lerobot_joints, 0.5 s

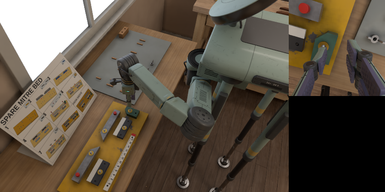R joints -107 106 71 131 66 93 -45, 493 200 93, 1 1 -100, 30 -95 -1, 32. Torso joints 595. Base. Camera 160 802 1007, 24 -57 -79, -92 -40 1
{"j1.pos": -106.8, "j2.pos": 106.1, "j3.pos": 70.8, "j4.pos": 131.3, "j5.pos": 65.9, "j6.pos": 92.9, "j7.pos": -45.4, "grip.pos": 27, "t1.pos": 595.4, "forward.pos": 0.0, "left.pos": 0.0, "turn_left.pos": 0.0}

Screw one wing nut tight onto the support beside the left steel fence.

{"j1.pos": -100.6, "j2.pos": 109.6, "j3.pos": 71.4, "j4.pos": 132.3, "j5.pos": 63.3, "j6.pos": 89.8, "j7.pos": -103.3, "grip.pos": 27, "t1.pos": 596.4, "forward.pos": 0.1, "left.pos": 0.0, "turn_left.pos": 0.0}
